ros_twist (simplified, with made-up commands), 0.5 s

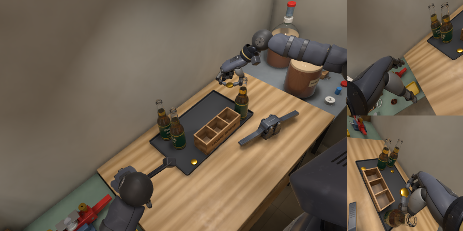R 618 -304 236, -7 10 -99, 78 63 0, 15, tips 18 25 107, 17 66 108, 6 45 62, -10 43 56, -22 42 51. L 471 234 257, 0 0 -100, -100 0 0, 96, tips 15 12 123, 21 -106 124, 4 -106 125, -13 -107 122, -28 -104 102. Camera 89 279 944, 59 -33 -74, -60 -79 -13

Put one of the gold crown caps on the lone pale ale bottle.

right_twist: {linear: {x: -0.030, y: -0.126, z: 0.030}, angular: {x: 0.01, y: 0.01, z: -0.44}}
right_gripper: {position: 0.000}
right_thumb: {thumb_x: 0.000, thumb_y: 0.000, thumb_z: 0.000}
right_index: {index_x: 0.000, index_y: 0.000, index_z: 0.000}
right_middle: {middle_x: 0.000, middle_y: 0.000, middle_z: 0.000}
right_ring: {ring_x: 0.000, ring_y: 0.000, ring_z: 0.000}
right_little: {little_x: 0.000, little_y: 0.000, little_z: 0.000}
left_twist: {linear: {x: 0.000, y: 0.000, z: 0.000}, angular: {x: 0.00, y: 0.00, z: 0.00}}
left_gripper: {position: 0.096}
left_thumb: {thumb_x: 0.000, thumb_y: 0.000, thumb_z: 0.000}
left_index: {index_x: 0.000, index_y: 0.000, index_z: 0.000}
left_middle: {middle_x: 0.000, middle_y: 0.000, middle_z: 0.000}
left_ring: {ring_x: 0.000, ring_y: 0.000, ring_z: 0.000}
left_little: {little_x: 0.000, little_y: 0.000, little_z: 0.000}
